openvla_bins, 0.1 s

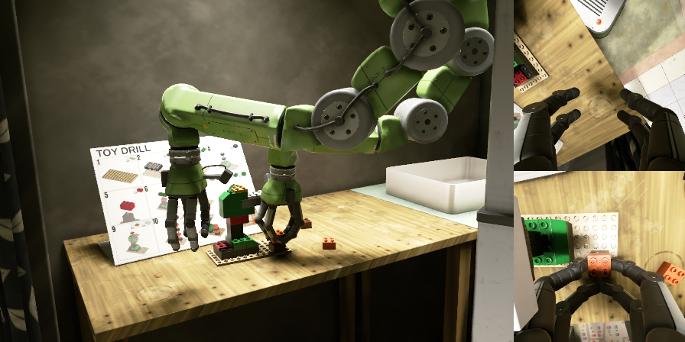R 55 158 1121, -3 96 29, 92 -9 38, 25, tips 19 -20 146, 18 21 145, -18 6 141, -18 -4 141. L -131 131 922, 4 98 20, -14 20 -97, 57, tips 18 37 147, 18 -37 147, -18 -37 146, -18 36 146. Base. Camera 427, -4 -98 -20

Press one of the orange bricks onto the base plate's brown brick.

128 128 128 128 128 128 20 128 128 128 128 128 128 128 128 128 128 128 128 128 128 128 128 128 128 117 128 128 128 128 128 128 128 128 128 128 128 128 128 128 128
